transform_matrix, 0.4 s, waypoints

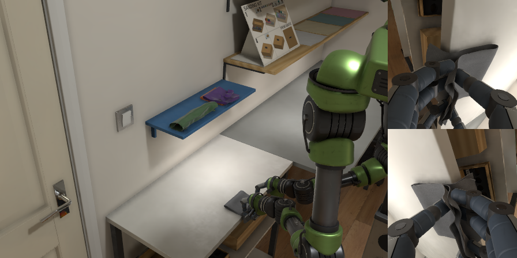R 408 -77 27, 59 7 -81, -80 19 -57, 0, tips 0 -9 146, 12 7 147, -12 7 147. L 404 16 28, 56 -25 -79, 83 7 56, 0, tips 0 8 146, 12 -6 147, -12 -7 147. Camera -189 1071 1093, 55 -67 -50, -76 -64 1
right matrix: -0.109 -0.802 0.588 0.408 -0.980 0.187 0.074 -0.077 -0.169 -0.568 -0.806 0.027; gripper: 0.000; thumb: 0.000 -0.009 0.146; index: 0.012 0.007 0.147; middle: -0.012 0.007 0.147
left matrix: 0.080 0.826 0.558 0.404 0.966 0.073 -0.247 0.016 -0.245 0.559 -0.792 0.028; gripper: 0.000; thumb: 0.000 0.008 0.146; index: 0.012 -0.006 0.147; middle: -0.012 -0.007 0.147

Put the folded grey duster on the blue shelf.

right matrix: -0.109 -0.802 0.587 0.399 -0.979 0.188 0.075 -0.078 -0.170 -0.567 -0.806 0.034; gripper: 0.020; thumb: 0.000 -0.023 0.145; index: 0.012 0.022 0.147; middle: -0.012 0.021 0.146
left matrix: 0.080 0.826 0.557 0.396 0.966 0.073 -0.247 0.015 -0.245 0.558 -0.793 0.034; gripper: 0.019; thumb: 0.000 0.022 0.145; index: 0.012 -0.021 0.147; middle: -0.012 -0.021 0.146
